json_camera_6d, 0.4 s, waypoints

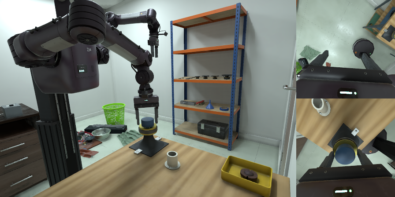R -4 107 727, 5 98 21, -100 7 -6, 74. L 49 -318 1147, 5 98 21, -27 22 -94, 110. Base. Camera 385, -5 -98 -21
{"right": {"position": [-0.004, 0.107, 0.727], "rotation": [0.073, 0.203, -0.977, -0.996, 0.068, -0.061], "gripper": 0.074}, "left": {"position": [0.049, -0.318, 1.147], "rotation": [0.961, 0.007, -0.275, -0.270, 0.215, -0.938], "gripper": 0.110}, "base": [0.000, 0.000, 0.000]}

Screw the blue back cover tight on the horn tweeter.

{"right": {"position": [-0.004, 0.073, 0.720], "rotation": [0.068, 0.203, -0.977, -0.996, 0.066, -0.055], "gripper": 0.085}, "left": {"position": [0.049, -0.318, 1.147], "rotation": [0.961, 0.007, -0.276, -0.270, 0.216, -0.938], "gripper": 0.110}, "base": [0.000, 0.000, 0.000]}
